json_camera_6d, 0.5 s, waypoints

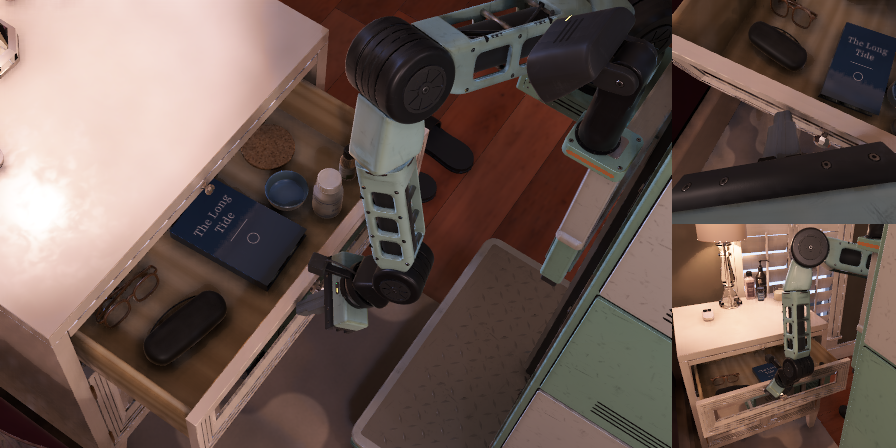R -47 131 1653, -64 30 71, -3 -93 36, 0. Camera 2216, 6 -49 -87
{"arm": {"position": [-0.047, 0.131, 1.653], "rotation": [-0.769, -0.210, -0.604, -0.029, -0.932, 0.362], "gripper": 0.000}}

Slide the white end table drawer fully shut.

{"arm": {"position": [-0.192, 0.046, 1.692], "rotation": [-0.719, -0.457, -0.524, 0.275, -0.879, 0.390], "gripper": 0.000}}
